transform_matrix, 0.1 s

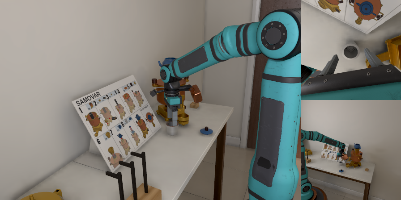R 546 -164 74, 0 0 -100, 78 -62 0, 81. Camera -110 721 564, 63 -70 -33, -76 -65 -4
matrix: 0.624 0.781 0.000 0.546 0.781 -0.624 -0.004 -0.164 -0.003 0.003 -1.000 0.074; gripper: 0.081

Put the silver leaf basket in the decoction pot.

matrix: 0.625 0.781 -0.003 0.546 0.781 -0.625 0.007 -0.165 0.004 -0.006 -1.000 0.055
